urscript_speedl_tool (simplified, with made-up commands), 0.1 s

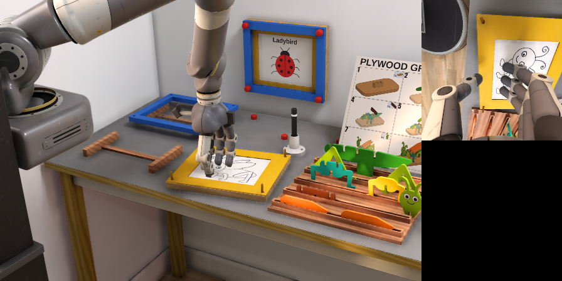R -34 748 1512, 1 100 3, 38 -3 92, 39, tips 0 -32 176, 30 30 178, 0 30 178, -30 30 178. Base. Camera 826, -2 41 91, 100 6 0

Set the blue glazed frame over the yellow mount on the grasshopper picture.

speedl(in_tool([0.152, 0.156, 0.002, -0.17, 0.02, 0.09]), a=5)
rq_move(190)
set_thumb([0.000, 0.000, 0.000])
set_index([0.000, 0.000, 0.000])
set_middle([0.000, 0.000, 0.000])
set_ring([0.000, 0.000, 0.000])
set_base([0.000, 0.000, 0.00])
